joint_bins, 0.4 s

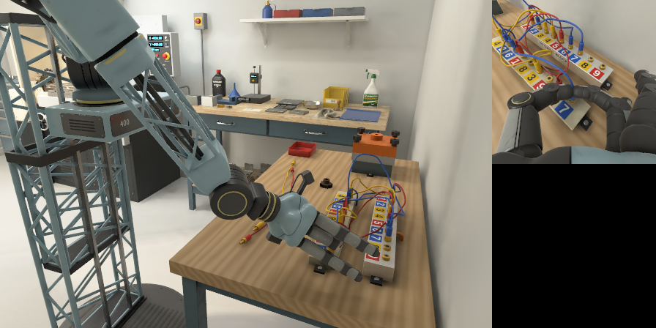R joints 57 66 37 116 112 28 -102, 744 -92 944, 71 50 -49, 59 -81 2, 0, tips 0 -12 155, 30 110 167, 0 6 158, -30 106 172. Torso joints 651. Base. Camera 774 -762 1350, -32 88 -35, 94 34 0

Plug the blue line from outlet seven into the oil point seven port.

129 123 129 131 128 128 130 0 128 122 132 128 129 128 128 136 134 128 130 127 128 128 128 128
